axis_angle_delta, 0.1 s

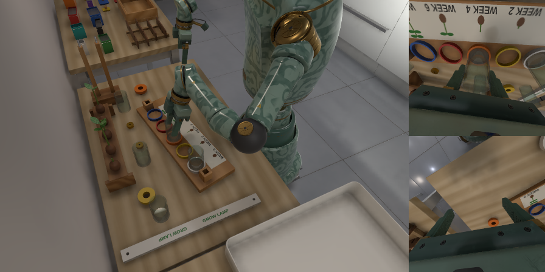R 402 -143 141, 14 2 -99, -8 100 1, 110. L 468 239 90, 32 11 -94, -30 95 1, 51. Base. Camera 422 918 821, -7 -65 -76, -99 12 -1

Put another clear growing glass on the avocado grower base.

left position: 0.0 0.0 -0.6; rotation: -0.32 -0.80 -0.50 0.1; gripper: 4.1
base: 0.0 0.0 0.0
